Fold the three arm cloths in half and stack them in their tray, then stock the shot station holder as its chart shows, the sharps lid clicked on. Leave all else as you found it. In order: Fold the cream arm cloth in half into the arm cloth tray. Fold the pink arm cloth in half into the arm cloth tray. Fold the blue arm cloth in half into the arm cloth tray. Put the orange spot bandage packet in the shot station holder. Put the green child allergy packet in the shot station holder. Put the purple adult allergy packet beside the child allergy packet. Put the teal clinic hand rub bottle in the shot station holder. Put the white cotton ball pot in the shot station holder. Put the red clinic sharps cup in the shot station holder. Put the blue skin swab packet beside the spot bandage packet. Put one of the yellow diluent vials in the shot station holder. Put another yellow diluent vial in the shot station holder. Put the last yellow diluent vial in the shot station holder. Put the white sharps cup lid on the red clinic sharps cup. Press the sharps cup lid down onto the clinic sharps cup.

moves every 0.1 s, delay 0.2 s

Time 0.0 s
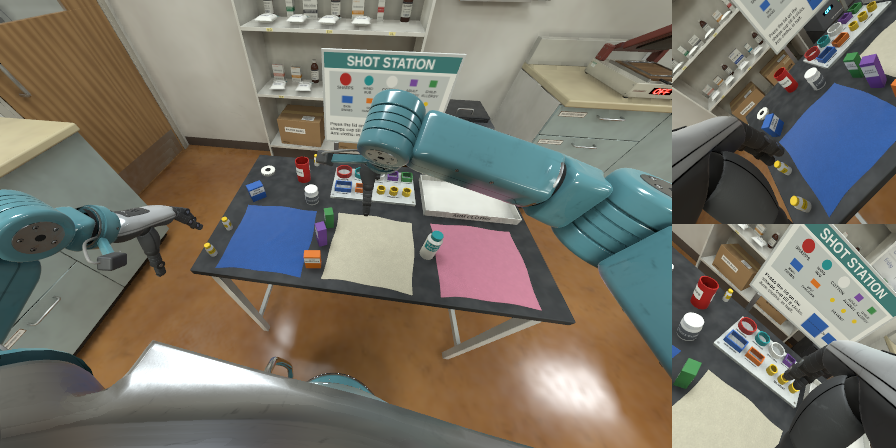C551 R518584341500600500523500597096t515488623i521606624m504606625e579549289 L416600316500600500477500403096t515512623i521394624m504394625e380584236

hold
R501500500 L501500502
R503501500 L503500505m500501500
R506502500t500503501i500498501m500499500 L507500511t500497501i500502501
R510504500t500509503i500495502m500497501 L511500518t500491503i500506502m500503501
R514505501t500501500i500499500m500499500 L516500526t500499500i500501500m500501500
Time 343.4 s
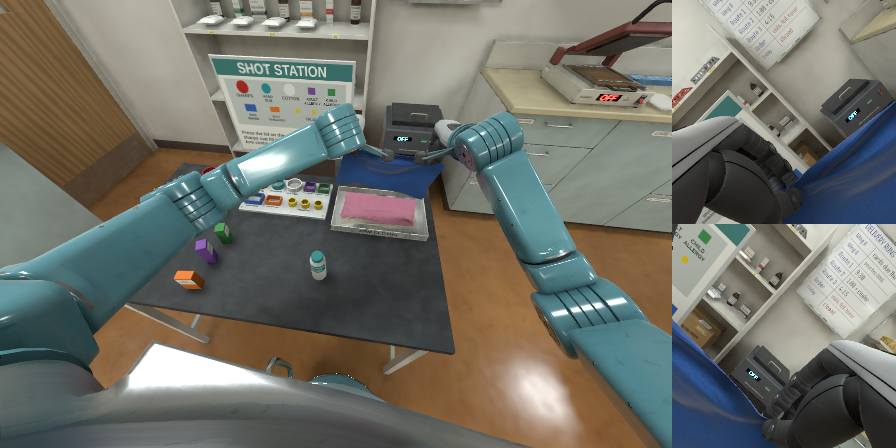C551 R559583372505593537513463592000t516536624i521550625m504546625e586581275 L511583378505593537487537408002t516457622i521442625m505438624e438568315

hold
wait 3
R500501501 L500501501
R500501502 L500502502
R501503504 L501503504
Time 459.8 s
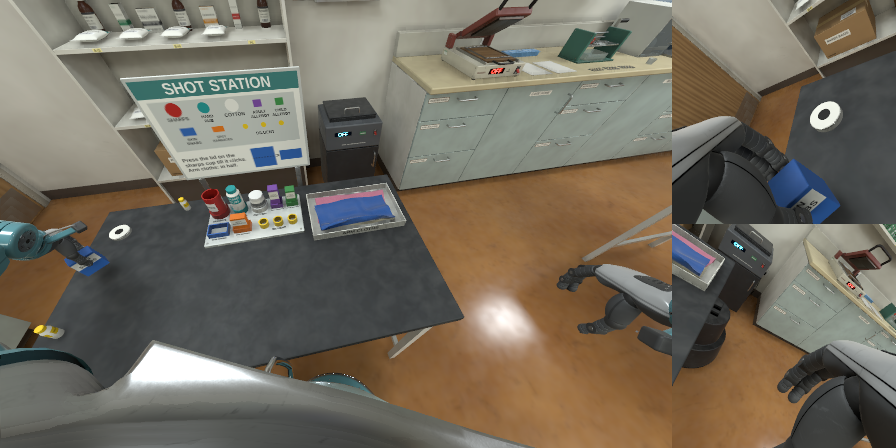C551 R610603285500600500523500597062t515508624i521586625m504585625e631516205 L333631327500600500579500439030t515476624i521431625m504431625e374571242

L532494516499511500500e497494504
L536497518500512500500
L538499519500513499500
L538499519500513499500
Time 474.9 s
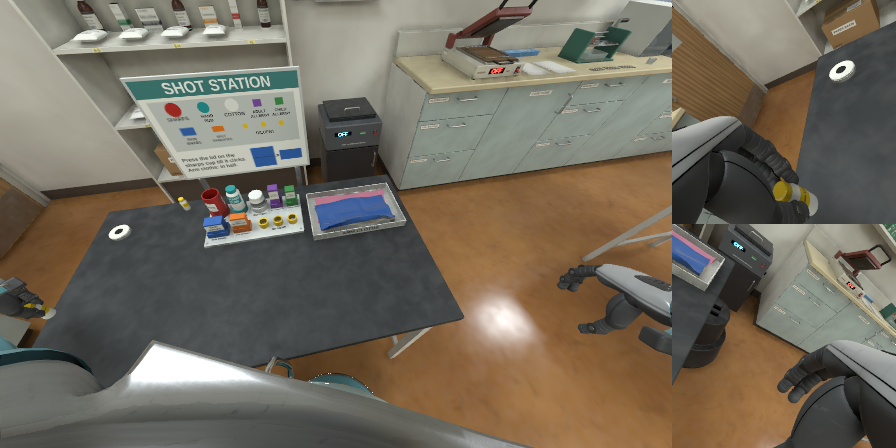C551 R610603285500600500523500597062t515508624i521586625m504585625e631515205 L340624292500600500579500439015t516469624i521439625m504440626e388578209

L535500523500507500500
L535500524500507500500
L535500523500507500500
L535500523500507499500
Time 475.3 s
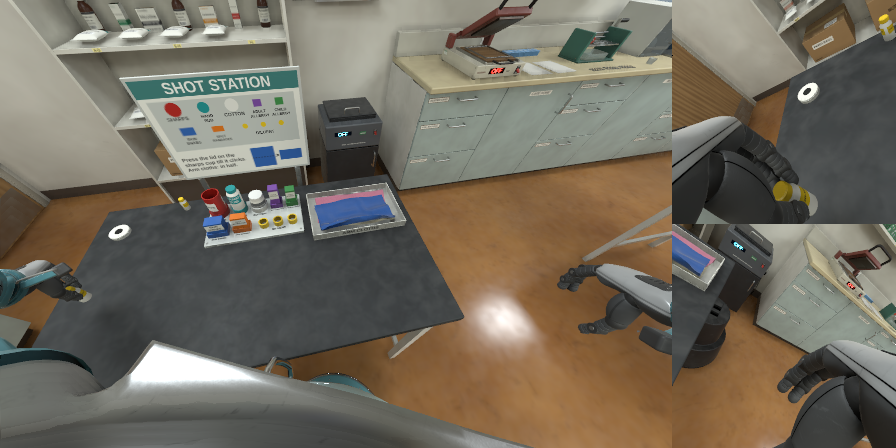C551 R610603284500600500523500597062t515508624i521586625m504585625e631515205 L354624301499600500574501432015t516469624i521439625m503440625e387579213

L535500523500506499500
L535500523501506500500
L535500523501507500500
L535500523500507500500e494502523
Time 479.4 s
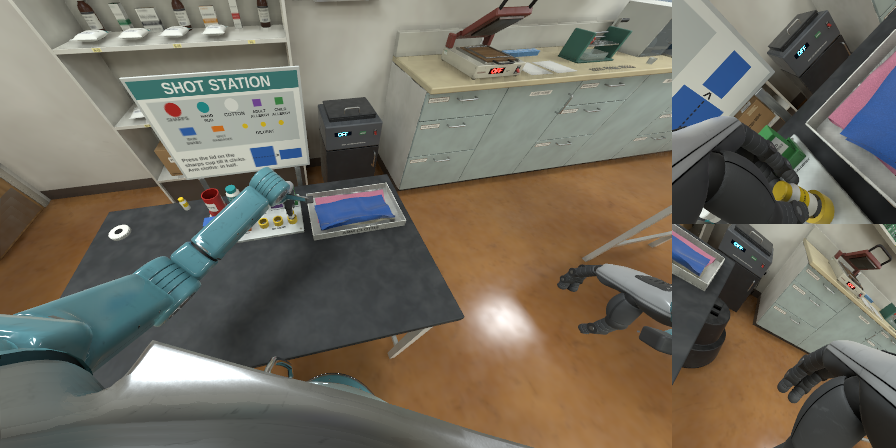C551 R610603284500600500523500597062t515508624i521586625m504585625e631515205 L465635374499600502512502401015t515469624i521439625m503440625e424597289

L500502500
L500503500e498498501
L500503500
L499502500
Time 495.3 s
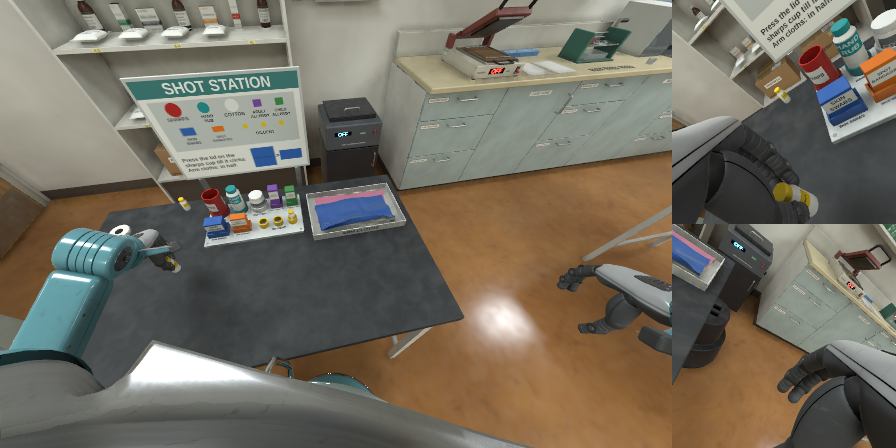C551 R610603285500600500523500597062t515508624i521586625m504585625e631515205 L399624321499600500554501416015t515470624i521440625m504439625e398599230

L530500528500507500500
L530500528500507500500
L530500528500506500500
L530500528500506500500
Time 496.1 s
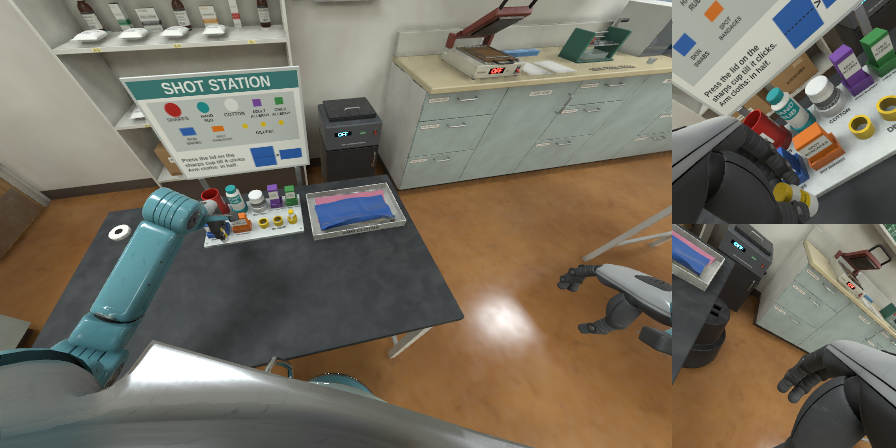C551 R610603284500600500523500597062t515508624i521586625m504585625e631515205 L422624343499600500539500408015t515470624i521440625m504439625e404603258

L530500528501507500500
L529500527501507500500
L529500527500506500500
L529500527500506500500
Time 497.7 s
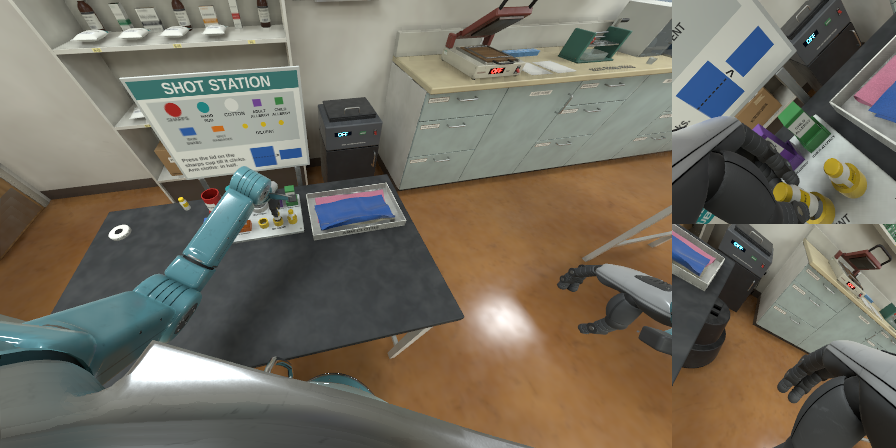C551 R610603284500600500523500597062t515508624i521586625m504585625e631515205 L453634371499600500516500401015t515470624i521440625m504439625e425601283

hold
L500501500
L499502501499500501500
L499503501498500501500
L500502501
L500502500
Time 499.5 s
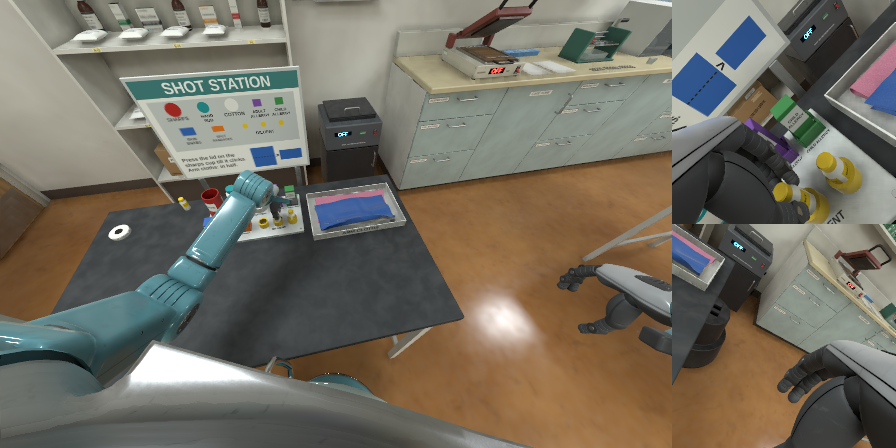C551 R610603284500600500523500597062t515508624i521586625m504585625e631515205 L453638372498600499516499401015t515470624i521440625m504439625e426602283

L500504500
L500503500
L500502500
L500502500
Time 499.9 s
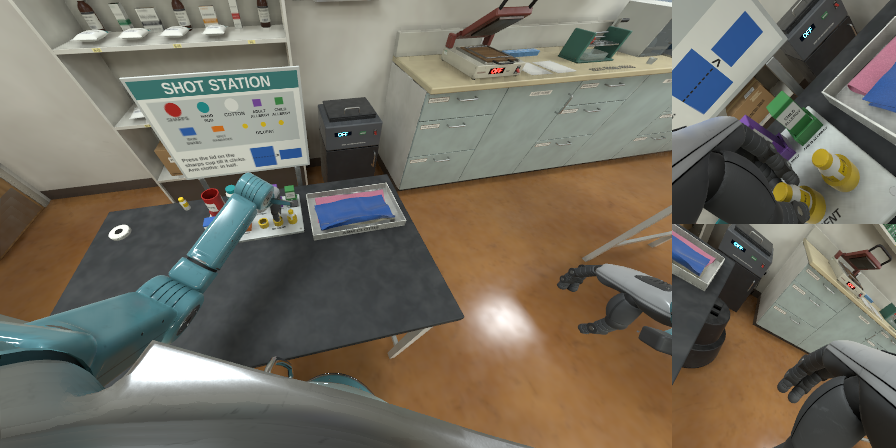C551 R610603284500600500523500597062t515508624i521586625m504585625e631515205 L453640372498600499516499401015t515470624i521440625m504439625e426602283

L500503499
hold
L500502500
hold
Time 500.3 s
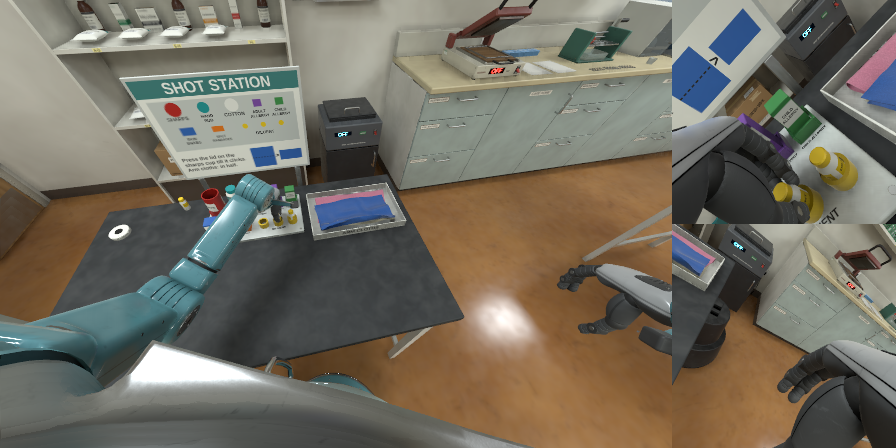C551 R610603284500600500523500597062t515508624i521586625m504585625e631515205 L453641372498600499516499401015t515470624i521440625m504439625e426602283

L500500500
hold
hold
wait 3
Lt500493498m500502499
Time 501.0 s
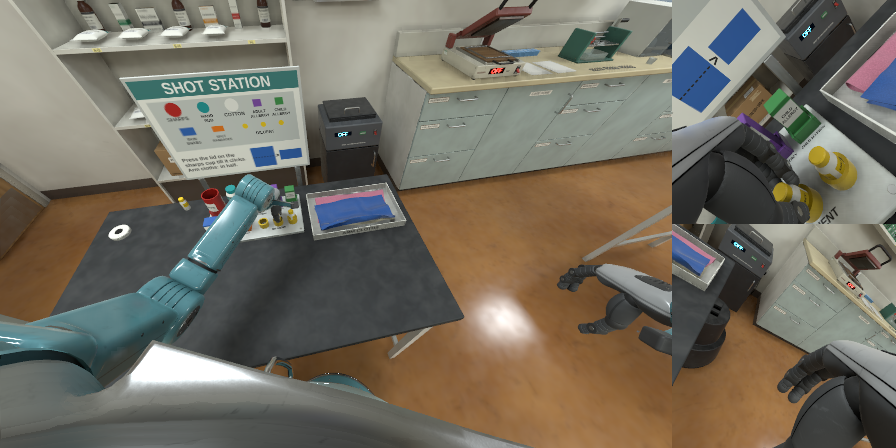C551 R610603285500600500523500597062t515508624i521586625m504585625e631515205 L453641372498600499516499401015t515470624i521440625m504439625e426602283

Lt500497499i500502499m500501499
Lt500501500i500499500m500499500
hold
Lt500501500i500498500m500498500
Lt500502500i500498500m500497500
Lt500504500i500496500m500496500
Lt500506500i500492500m500493500
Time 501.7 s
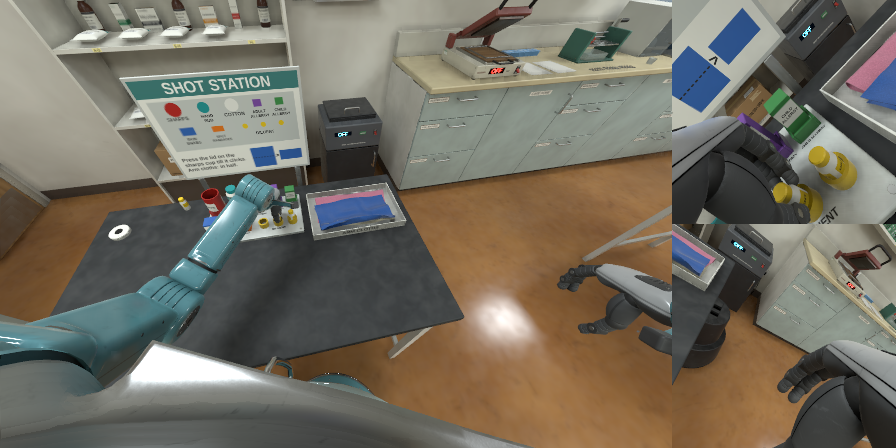C551 R610603284500600500523500597062t515508624i521586625m504585625e631515205 L453641371498600499516499401018t515472624i521438625m504438625e426602283

Lt500504500
hold
hold
hold
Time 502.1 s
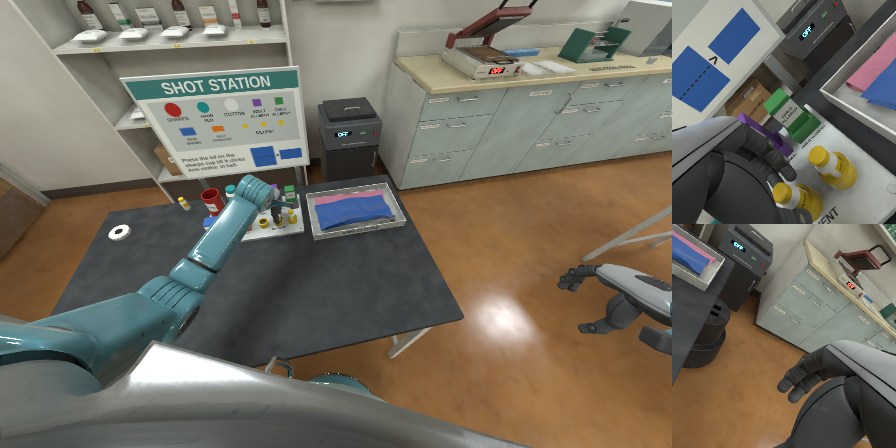C551 R610603284500600500523500597062t515508624i521586625m504585625e631515205 L453641371498600499516499401031t515477624i521431625m504431625e426602283

L500498500
L500494500i500499500m500499500
L499489500
L499484500t500502500i500498500m500498500
L500478500
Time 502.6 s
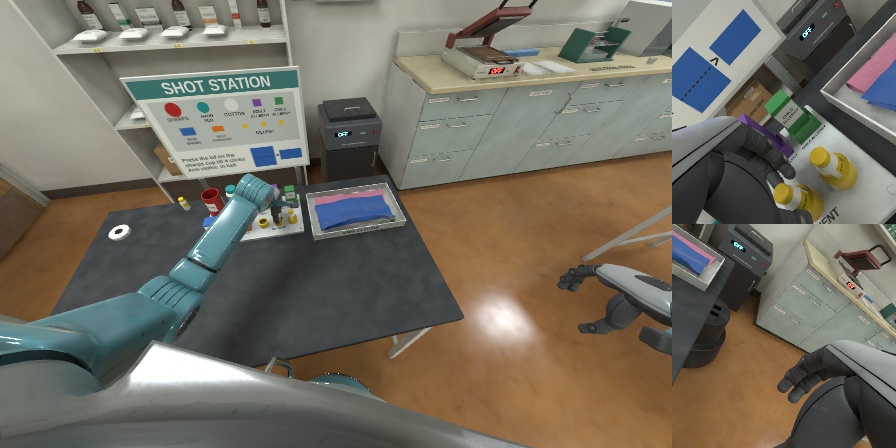C551 R610603284500600500523500597062t515508624i521586625m504585625e631515205 L453640371498600499516499401032t515477624i521430625m504430625e426602283

L499474500t500503500i500498500m500497500
L492472500500499500500
L485473500500497500500t500502500i500498500m500497500
L476476500501495499500i500498500
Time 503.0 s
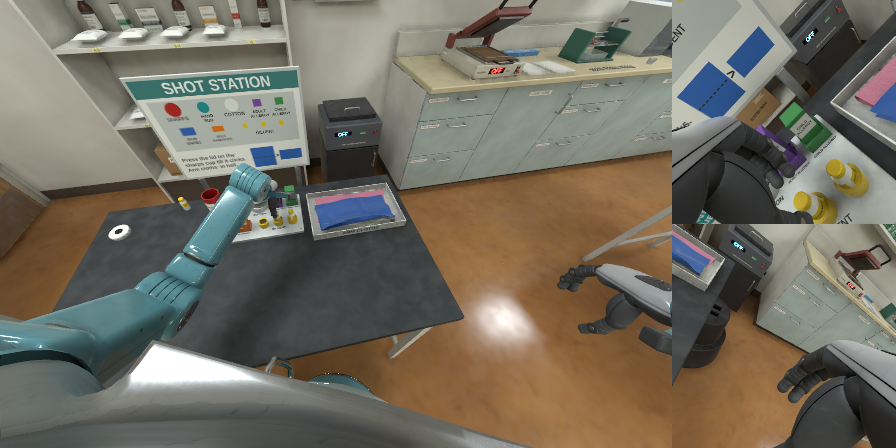C551 R610603284500600500523500597062t515508624i521586625m504585625e631515205 L453631371498600499516499401036t515479624i521427625m504428625e425601285

L470480500501494499500t501502500i500497500m500498500
L469484499500494499500
L473487499500495500500t500502500m500498500
L478490499500496500500m500499500
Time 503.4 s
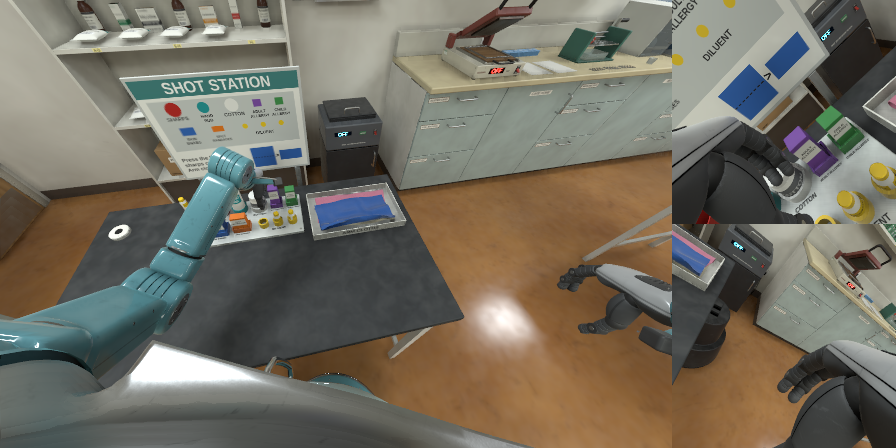C551 R610603284500600500523500597062t515508624i521586625m504585625e631515205 L444621371499600500522500402041t515481624i521425625m504425625e421599286

L483492500500497500500
L488494500t500501500
L493496500500499500500
L496498500
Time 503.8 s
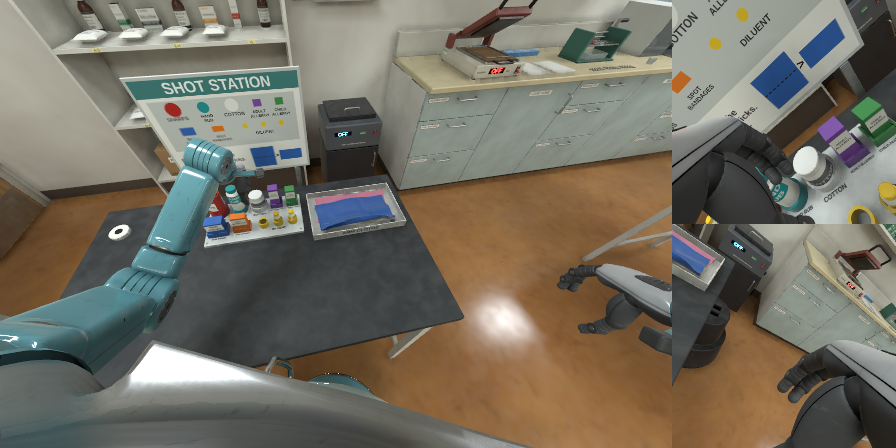C551 R610603284500600500523500597062t515508624i521586625m504585625e631515205 L434616371500600500528500404044t515483624i521424625m504423625e416597285

hold
L500500500
hold
hold
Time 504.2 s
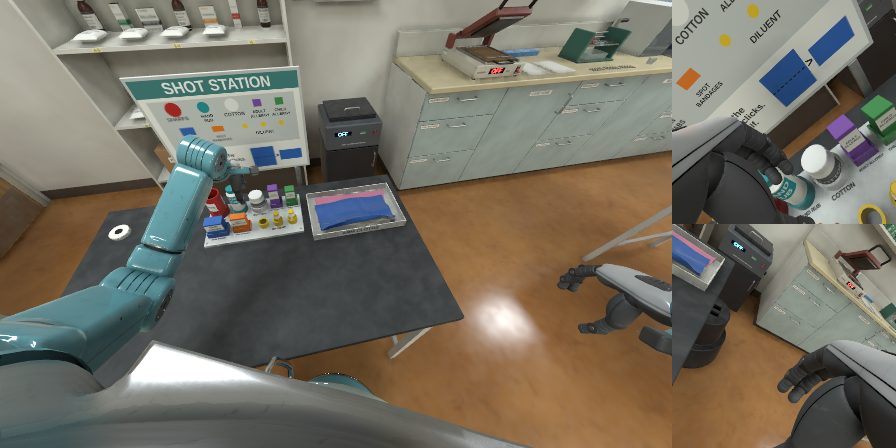C551 R610603284500600500523500597062t515508624i521586625m504585625e631515205 L432615371500600500529500404045t515483624i521424625m504423625e415597285

B499503500
B496513499
B492527498
B487540497
B484549496
B483554495
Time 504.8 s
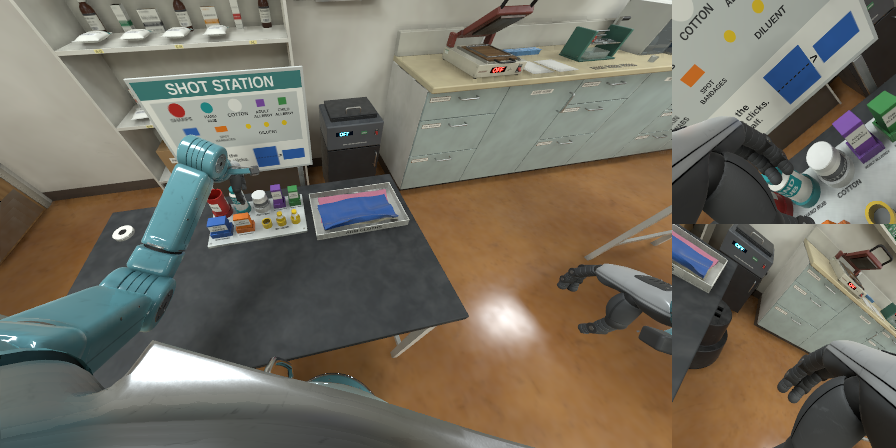C551 R604605286500600500522500598062t515508624i521586625m504585625e624517206 L425617371499600500529500404045t515483624i521424625m504423625e408599285

B483556495
B483553496
B485547497
B489537497
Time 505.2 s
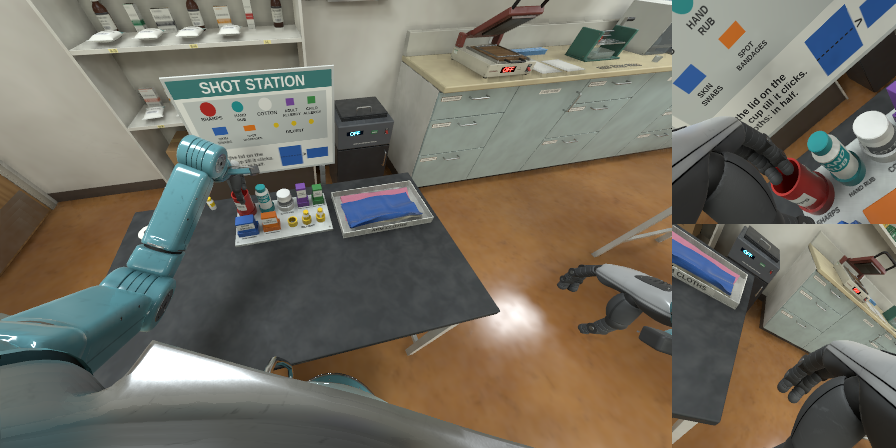C551 R607597285500600500524500597062t515508624i521586625m504585625e627509205 L431609374500600500528500404045t515483624i521424625m504423625e413590288

B493524498
B497509499
hold
hold
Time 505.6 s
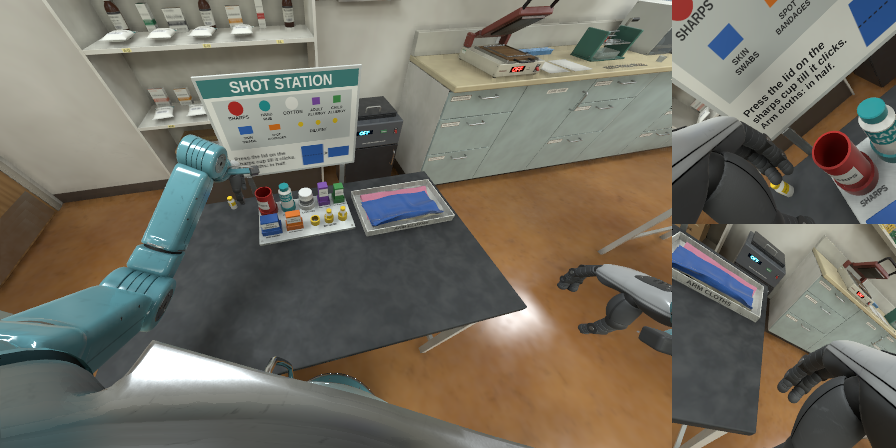C552 R608603285501600500522500598062t515508624i521586625m504585625e630516205 L429616369500600500530500405045t515483624i521424625m504423625e414597283

hold
hold
hold
hold
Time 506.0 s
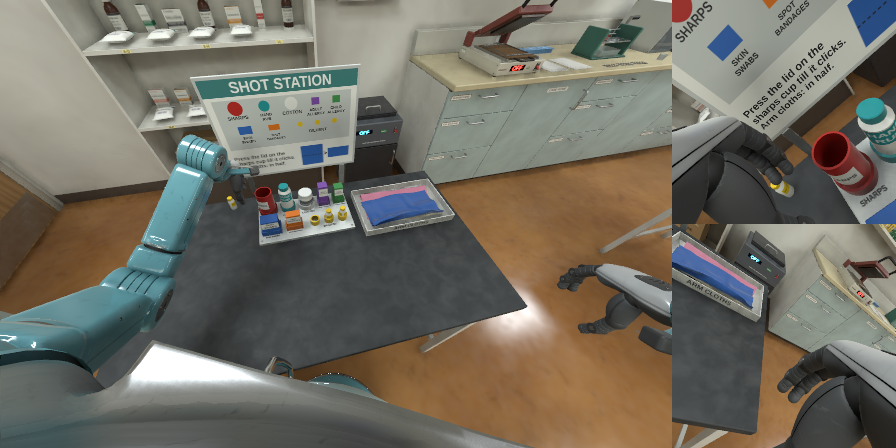C552 R608603285500600500521500598062t515508624i521586625m504585625e630516205 L429616369500600500530500405045t515483624i521424625m504423625e413597283

L498500501
L495502503500499500500
L491503505
L488504508500498500500
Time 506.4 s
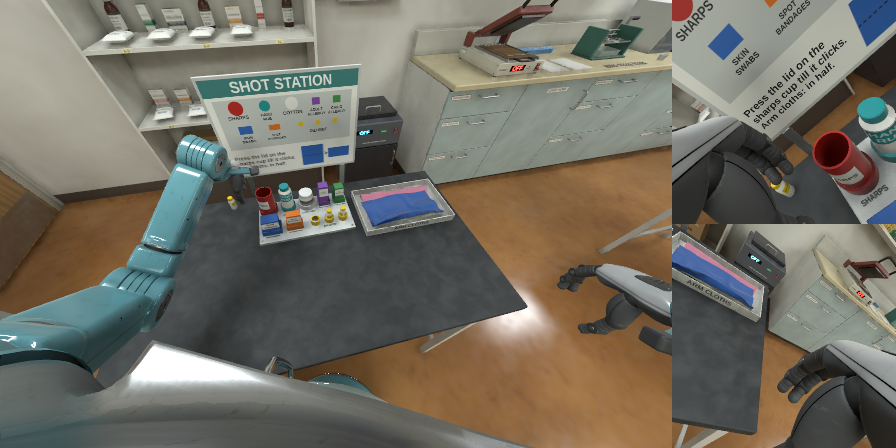C552 R608603285500600500522500598062t515508624i521586625m504585625e630516205 L429616369500600500530500405045t515483624i521424625m504423625e413597283

L482506511500497500500
L478507513500497500500
L473508516500496500500
L471510518500496500500
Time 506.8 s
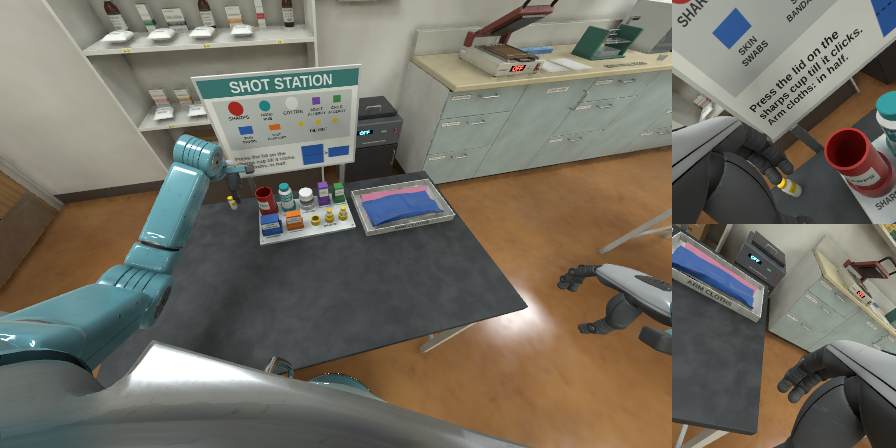C552 R608603285500600500522500598062t515508624i521586625m504585625e630516205 L424618372500600500533500405045t515483624i521424625m504423625e413596284

L472514520500496500500
L476517521
L482518520501498501500
L488518519501498501500
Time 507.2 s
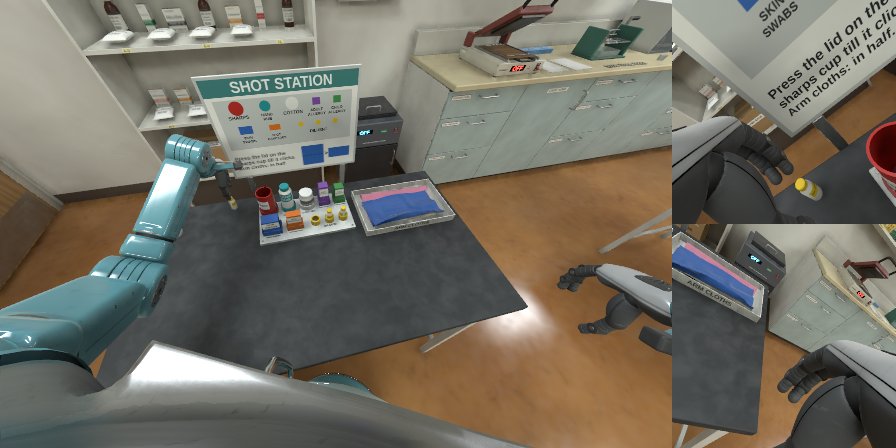C552 R608603285500600500522500598062t515508624i521586625m504585625e630516205 L414621378500600499537499407045t515483624i521424625m504423625e412593287

L492516516
L494512512
L495508508
L497505505
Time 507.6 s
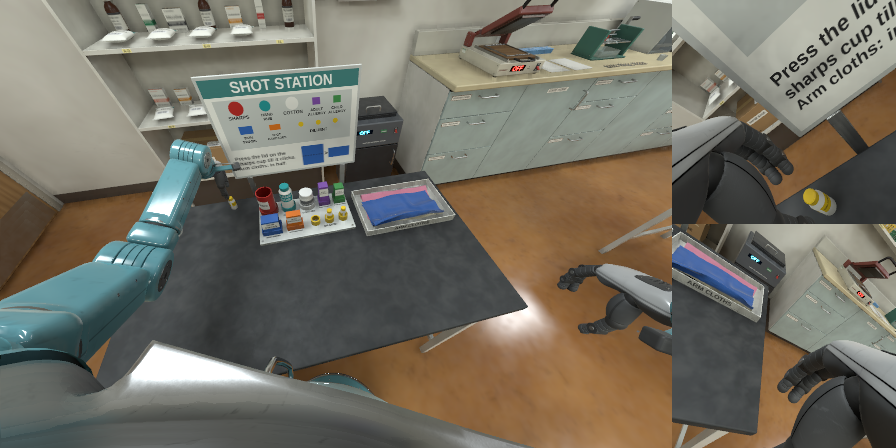C552 R608603285500600500522500598062t515508624i521586625m504585625e630516205 L406629387500600499540499408045t515483624i521424625m504423625e414589293

hold
L500501501
hold
L500500500
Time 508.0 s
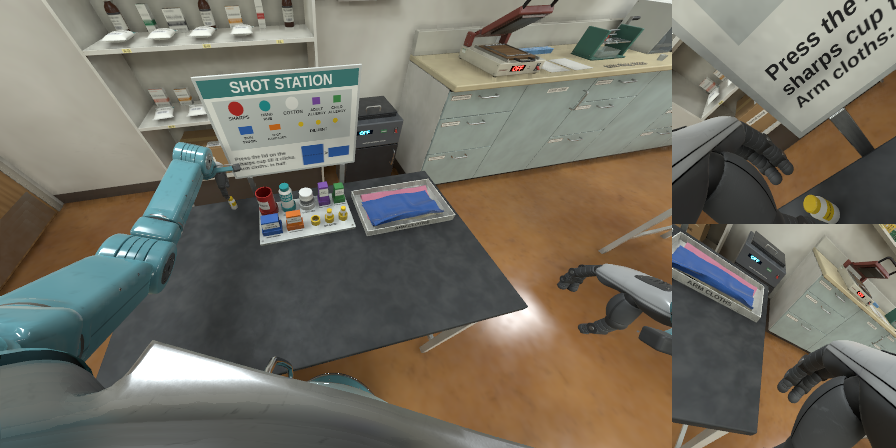C552 R608603285500600500522500598062t515508624i521586625m504585625e630516205 L405632389500600499540500408045t515483624i521424625m504423625e415587294

hold
L500501500
L500503500
L500506500t500499500i500501500m500501500
L500510500
L500515500t500498500m500500501
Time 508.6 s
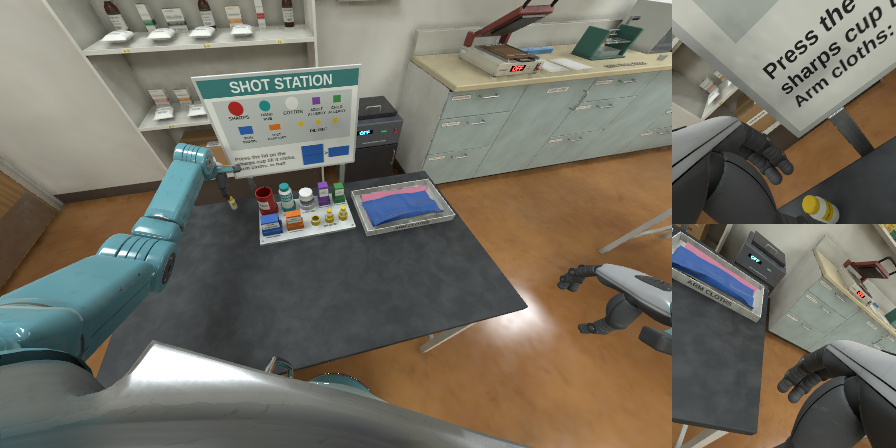C552 R608603285500600500522500598062t515508624i521586625m504585625e630516205 L405633390499600500540500408045t515483624i521424625m504423625e415588295

L501518500t500494500i500503500m500501500
L501519500t500499500i500501500m500501500
L500516500t500496499i500503499m500503499
L500512500t499500500i500501500m500502500
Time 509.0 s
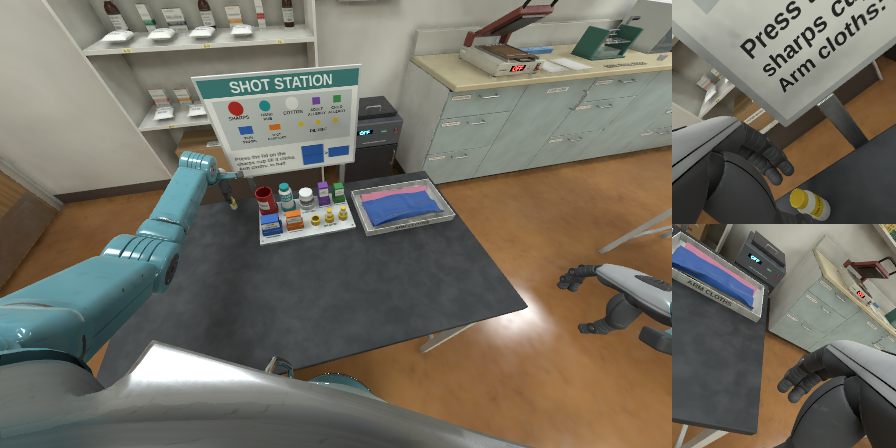C552 R608603285500600500522500598062t515508624i521586625m504585625e630516205 L405639390499600500540500408040t515480624i521426625m504424625e416588295

L500508500t500498500i500501500m500501500
L500504500t501494500i500503500m500501500
Lt500501500i500500501m500501500
Li500499500
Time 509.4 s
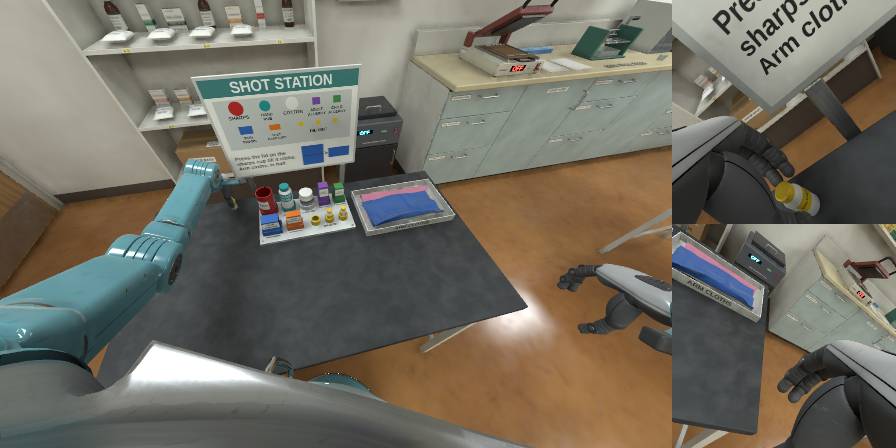C552 R608603285500600500522500598062t515508624i521586625m504585625e630516205 L405644390499600500540500408037t515479624i521427625m504426625e418588295

L500500500
hold
Lt500498500i500503500m500502500
Lt500495500i500504500m500505500
Li500504500
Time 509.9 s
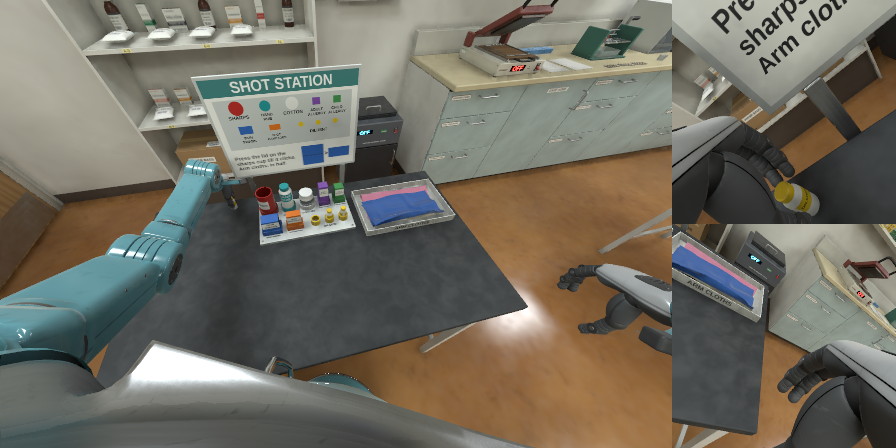C552 R608603285500600500522500598062t515508624i521586625m504585625e630516205 L405644390499600500540500408037t515479624i521427625m504427625e418588295

Lt500496500i500504500m500505500
Lt500496500i500504500m500505500
Li500504500m500505500
Lt500496500i500504500m500505500
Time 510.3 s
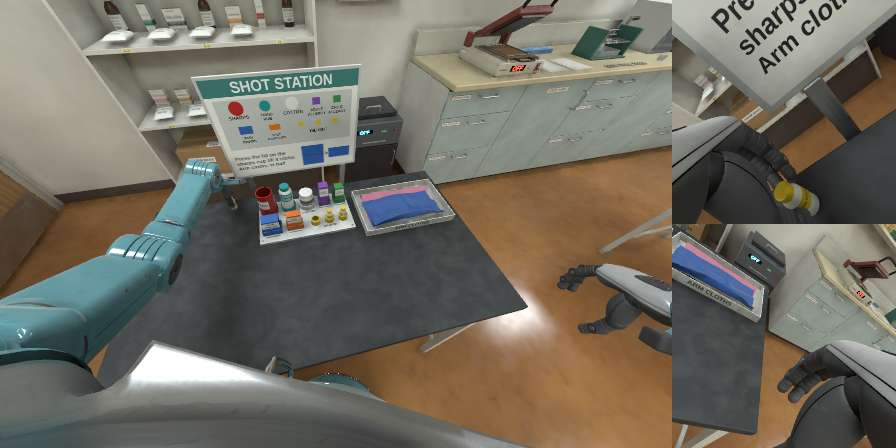C552 R608603285500600500522500598062t515508624i521586625m504585625e630516205 L405644390499600500540500408029t515475624i521431625m504431625e418588295

Lt500496500i500504500m500505500
Lt500496500i500504500m500505500
Lt500501500i500505500m500505500
Lt500497499i500501499m500500499
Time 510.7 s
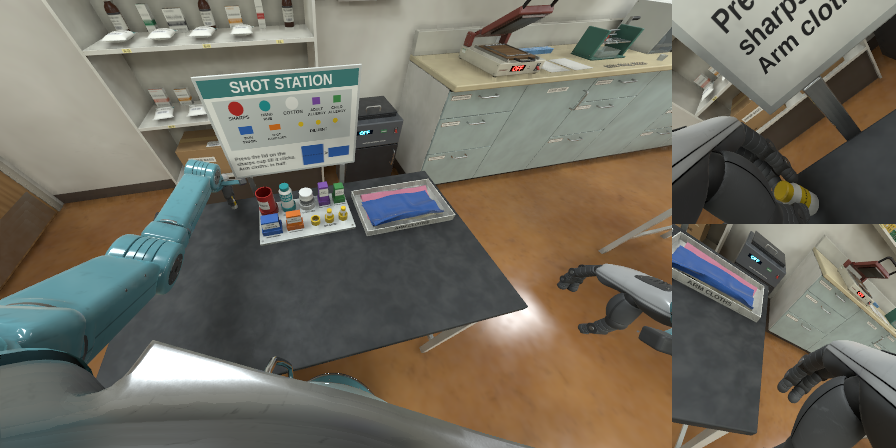C552 R608603285500600500522500598062t515508624i521586625m504585625e630516205 L405644390499600500540500408018t515471624i521437625m504438625e418588295

Lt501492498i500503499m500500499
Lt501490498
Li499504499m500502499
Li499505498m500504499
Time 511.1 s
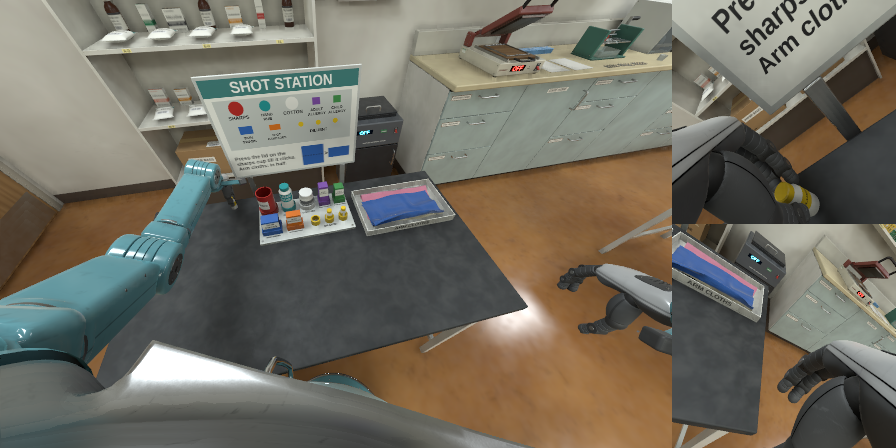C552 R608603285500600500522500598062t515508624i521586625m504585625e630516205 L405644390499600500540500408016t515470624i521438625m504439625e418588295

Li499506498
hold
hold
L500498500
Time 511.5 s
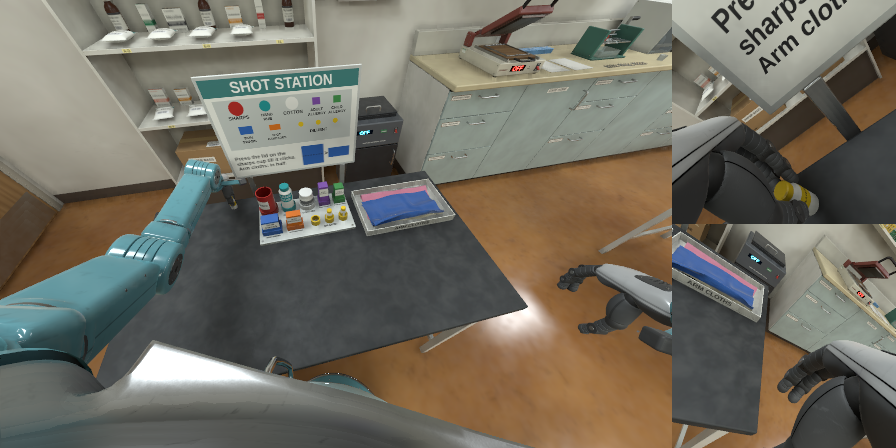C552 R608603285500600500522500598062t515508624i521586625m504585625e630516205 L405644390499600500540500408015t515469624i521438625m504440625e418588295

L500495500
L500490500
L500486500
L500481500
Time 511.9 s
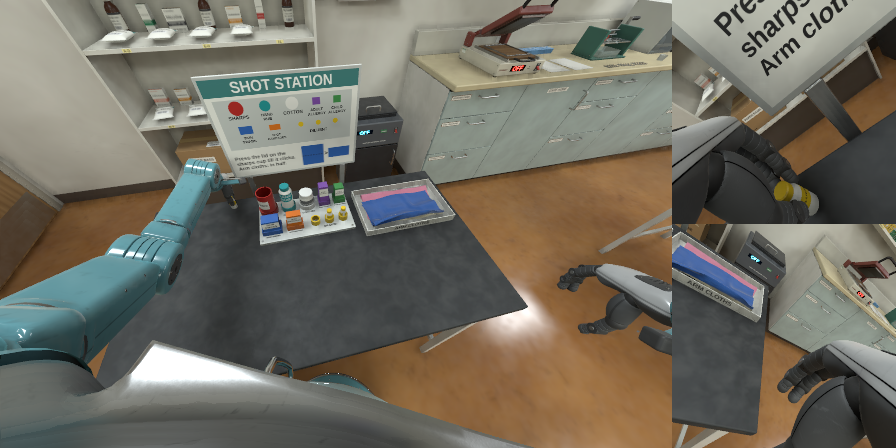C552 R608603285500600500522500598062t515508624i521586625m504585625e630516205 L405643390499600500540500408015t515469624i521438625m504440625e417588295

L500476500
L500471500
L500467500
L501464499
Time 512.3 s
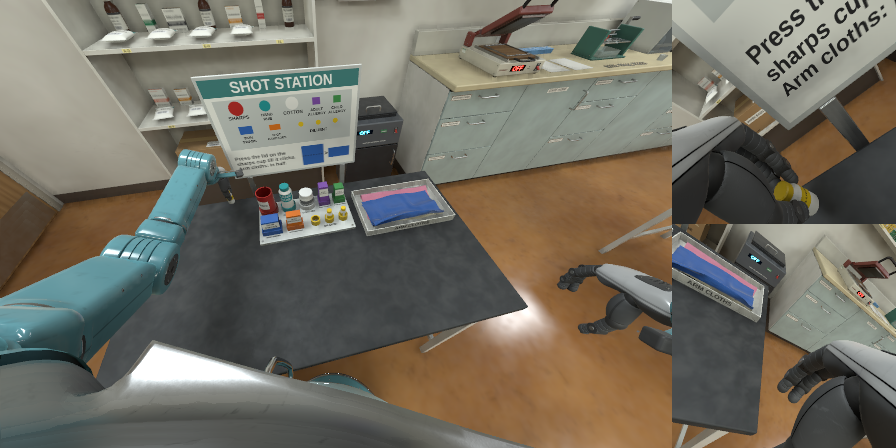C552 R608603285500600500522500598062t515508624i521586625m504585625e630516205 L405635390499600500540500408015t515469624i521438625m504440625e416588294

L503464497
L509469493t499493498i500505499
L515476487
L522486481499501500500
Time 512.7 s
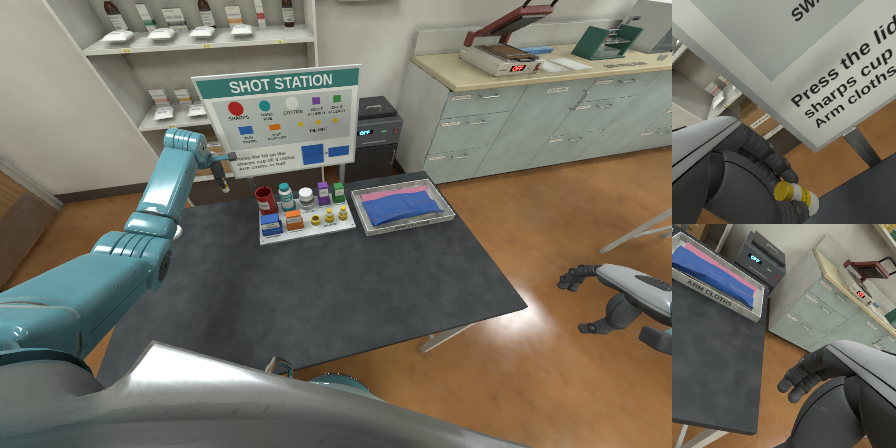C552 R608603285500600500522500598062t515508624i521586625m504585625e630516205 L406621389499600500540500408015t515469624i521438625m504440625e414586295

L527493477499502500500
L532497477500503500500
L535498480500503500500
L538500486500503500500e509508496
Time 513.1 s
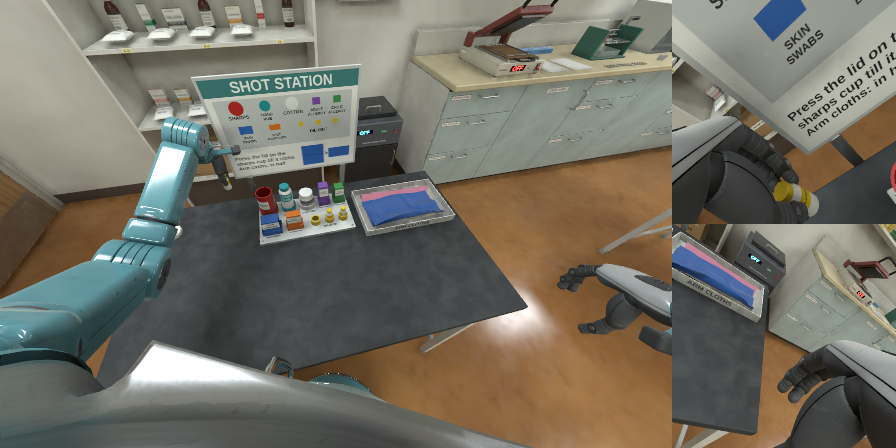C552 R608603285500600500522500598062t515508624i521586625m504585625e630516205 L413614383499600500539500408015t514469624i521438625m504440625e413590292

L540501491499503500500
L541501494499503500500
L542500495500504500500
L542501495500504500500
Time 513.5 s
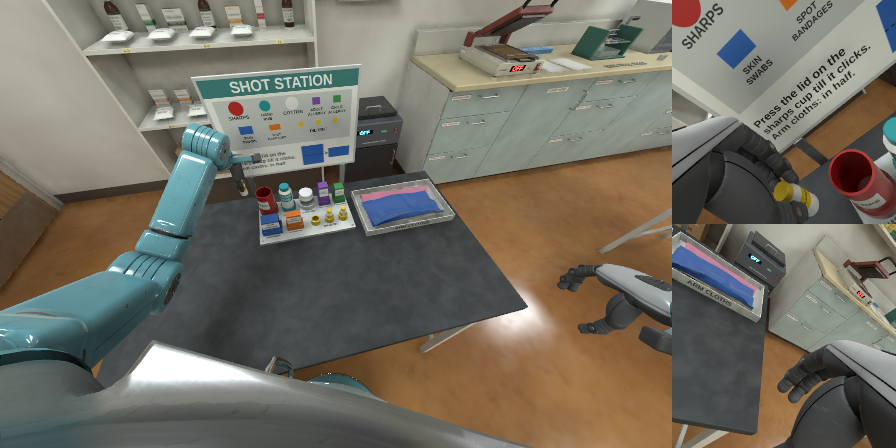C552 R608603285500600500522500598062t515508624i521586625m504585625e630516205 L430614376499600500535500406015t514469624i521438625m504440625e417594289

L542501495500503500500
L542501495500503500500
L542500496500504500500
L542501496500504500500
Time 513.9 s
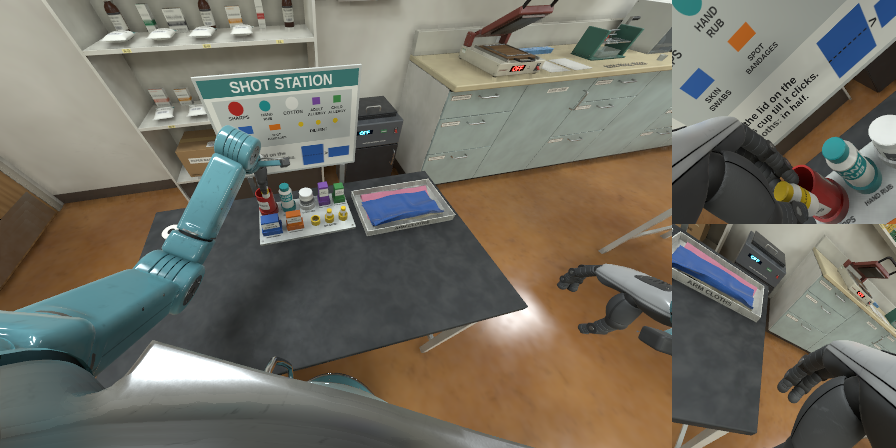C552 R608603285500600500522500598062t515508624i521586625m504585625e630516205 L447614374499600500530500405015t514469624i521438625m504440625e426596291

L542501495500504500500
L541501495500503500500
L540503496500503500500e516496506
L534509496500503500500e505494507
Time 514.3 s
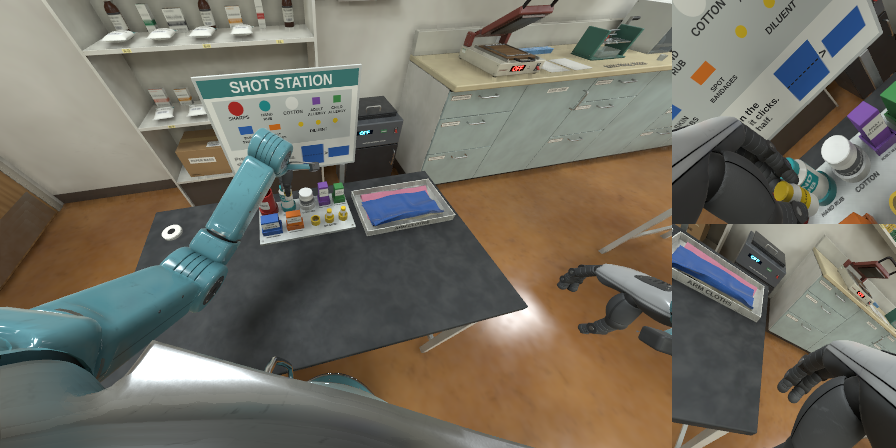C552 R608603285500600500522500598062t515508624i521586625m504585625e630516205 L463614372498600500525500403015t514469624i521438625m504440625e436596292

L526516497e499494506
L515523498500501500500e498500500
L508527499e500505495
L503528500500501500500
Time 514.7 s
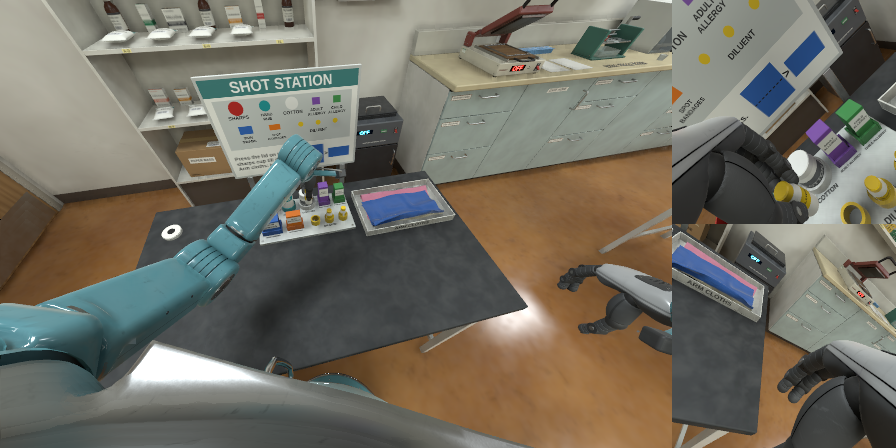C552 R608603285500600500521500598062t515508624i521586625m504585625e630516205 L479618370498600500521501402015t514469624i521438625m504440625e440594295

L502525500
L500522500
L500517500
L500511500t501492498
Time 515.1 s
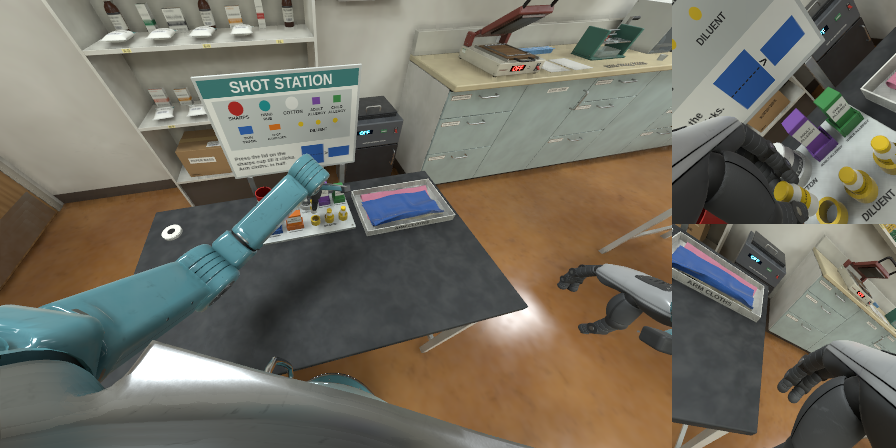C552 R608603284500600500522500598062t515508624i521586625m504585625e630516205 L482629370497600500520501402015t514469624i521438625m504440625e440596292

L500507499
L500504500
hold
hold
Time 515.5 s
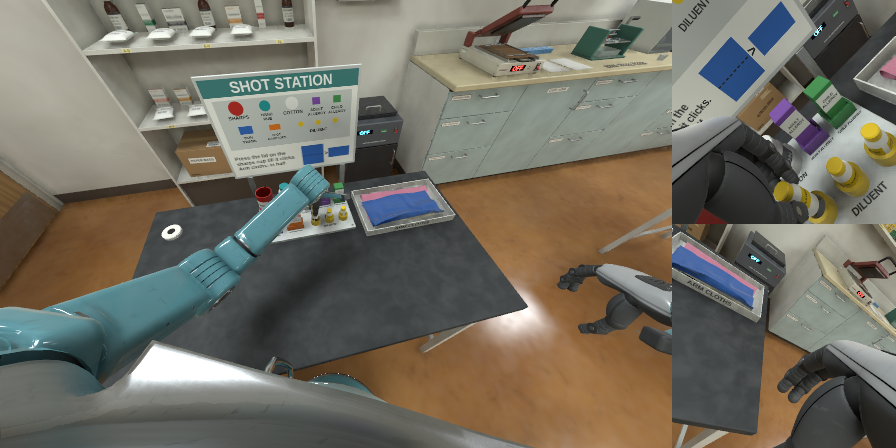C552 R608603285500600500522500598062t515508624i521586625m504585625e630516205 L482634370498600500520501402015t515469624i521438625m504440625e440597291

L500499500
hold
hold
L500501500501500500500
L500502500
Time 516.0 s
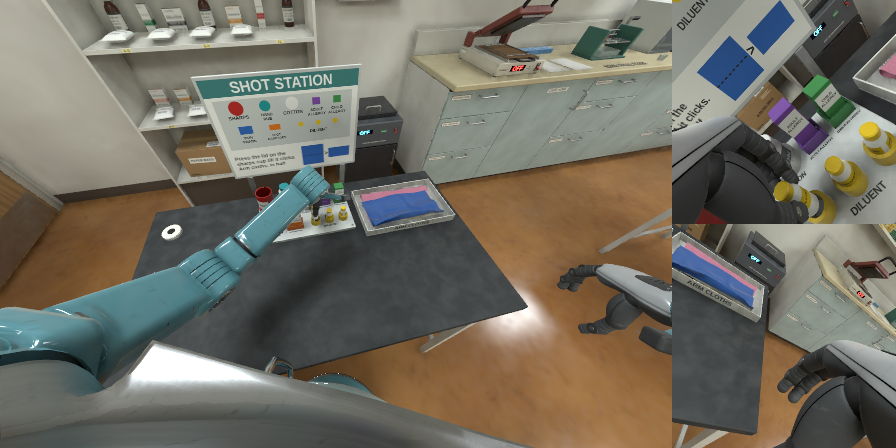C552 R608603285500600500522500598062t515508624i521586625m504585625e630516205 L482634370498600500520501402015t515469624i521438625m504440625e440598291

L500502500
L500502500
L500503500
hold
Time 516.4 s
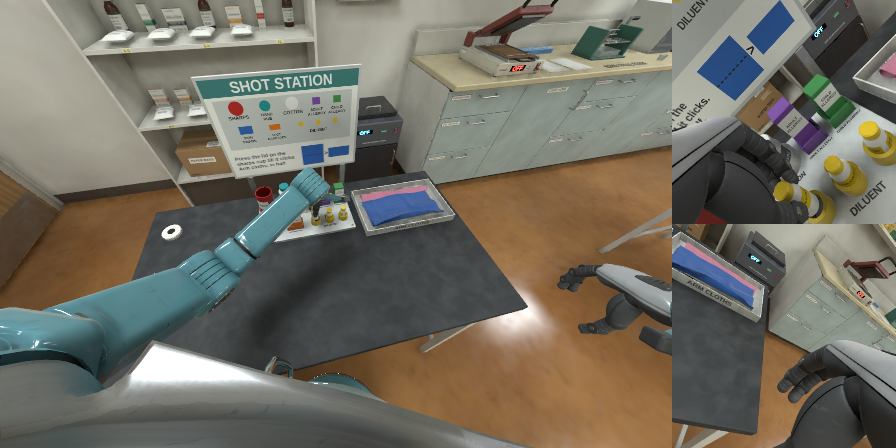C552 R608603285500600500522500598062t515508624i521586625m504585625e630516205 L482635370498600501520502402015t515469624i521438625m504440625e440598291

L500502500
L500502500
L500503500
L500503500
